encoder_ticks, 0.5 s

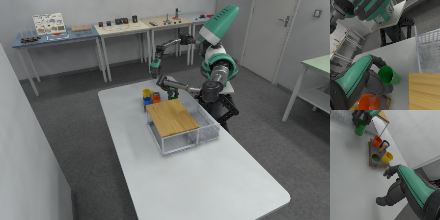R joints 93 56 -88 110 97 -53 -14, 472 -93 121, 3 2 -100, 41 91 2, 70, tips 15 4 124, 23 89 125, 6 89 125, -10 41 66, -22 39 60. L joints 94 73 -93 110 125 -87 -92, 351 243 92, 0 0 -100, 61 80 0, 52, tips 15 -10 124, 24 -79 126, 6 -77 125, -9 -41 58, -21 -41 53. Torso joints 292. Base. Camera 400 1513 930, 1 -81 -59, -100 1 -2
3106,2683,1044,3298,3156,1443,1884,70,15,4,124,23,89,125,6,89,125,-10,41,66,-22,39,60,3113,2874,985,3297,3474,1059,997,52,15,-10,124,24,-79,126,6,-77,125,-9,-41,58,-21,-41,53,292,0,0,2048

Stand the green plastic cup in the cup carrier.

3109,2683,1046,3299,3158,1440,1885,70,15,3,124,23,89,125,6,89,125,-10,41,66,-21,39,60,3223,2795,1005,3260,3521,1125,1262,37,15,-20,124,23,-74,124,6,-73,124,-10,-42,57,-21,-42,51,290,0,0,2048
